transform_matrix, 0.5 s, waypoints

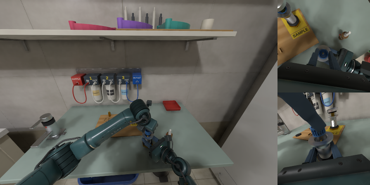R 476 -99 41, 84 51 -18, 52 -86 -1, 40. L 472 -102 117, 33 -28 -90, -70 -72 -3, 32. Base. Camera 120 -10 520, 89 -10 -45, -11 -99 0
right matrix: 0.157 0.517 0.841 0.476 0.087 -0.856 0.510 -0.099 0.984 -0.007 -0.179 0.041; gripper: 0.040
left matrix: 0.639 -0.697 0.326 0.472 -0.641 -0.716 -0.276 -0.102 0.426 -0.032 -0.904 0.117; gripper: 0.032
base: 0.000 0.000 0.000

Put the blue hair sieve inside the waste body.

right matrix: 0.162 0.517 0.841 0.475 0.087 -0.856 0.510 -0.100 0.983 -0.010 -0.183 0.039; gripper: 0.030
left matrix: 0.640 -0.696 0.326 0.473 -0.640 -0.717 -0.276 -0.103 0.426 -0.032 -0.904 0.095; gripper: 0.030
